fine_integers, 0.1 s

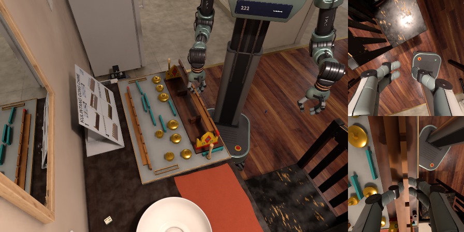R 260 -239 904, -2 3 -100, -49 87 4, 4, tips 0 -11 145, 12 10 146, -12 10 146. L 341 300 967, 0 4 -100, 0 -100 -4, 23, tips 0 20 146, 12 -19 146, -12 -19 147. Base. Camera 1174 -163 1800, -62 -13 -77, -21 98 0
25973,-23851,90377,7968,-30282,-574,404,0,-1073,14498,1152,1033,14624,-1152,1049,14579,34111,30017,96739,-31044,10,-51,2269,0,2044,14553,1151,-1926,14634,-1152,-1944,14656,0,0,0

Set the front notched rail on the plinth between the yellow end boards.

25946,-23845,88320,7960,-30275,-565,0,0,946,13486,1152,-741,13748,-1151,-527,13803,34131,29989,96740,-31044,10,-47,2341,0,2033,14560,1151,-1912,14626,-1152,-1931,14636,-5,-4,5
